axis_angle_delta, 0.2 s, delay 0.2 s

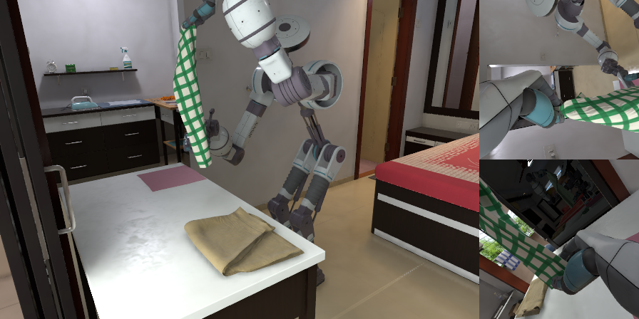R 710 155 1036, 13 97 -20, 99 -14 0, 21, tips 21 37 153, 30 78 155, 6 80 155. L 743 189 1499, 55 -57 -61, 71 70 0, 0, tips 19 -48 154, 31 -63 155, 8 -62 155. Base. Camera 1290 1363 1394, -51 -81 -30, -84 54 -3

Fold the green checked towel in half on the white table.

right position: 0.0 0.0 0.0; gripper: 0.8; thumb: 0.0 0.4 0.0; index: 0.0 -0.3 0.0; middle: 0.0 -0.5 0.0
left position: 0.0 0.0 0.0; thumb: 0.7 -3.9 -1.8; index: -0.3 2.5 -1.2; middle: -0.1 1.3 -0.7
base: 0.0 0.0 0.0
